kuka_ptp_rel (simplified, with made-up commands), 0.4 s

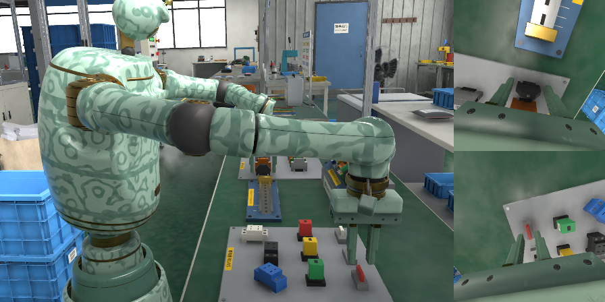R joints 99 42 -95 49 -118 101 67, 632 -420 57, -1 0 -100, -100 2 1, 21. L joints 89 47 -89 112 111 -104 7, 471 202 25, 0 0 -100, -100 1 0, 62. Torso joints 243. Base. Camera 445 -1066 427, -7 96 -26, 100 7 -3

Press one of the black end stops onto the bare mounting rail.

L: PTP_REL {A1 -0.91, A2 0.00, A3 -0.07, A4 -0.29, A5 -1.15, A6 0.70, A7 -0.52}
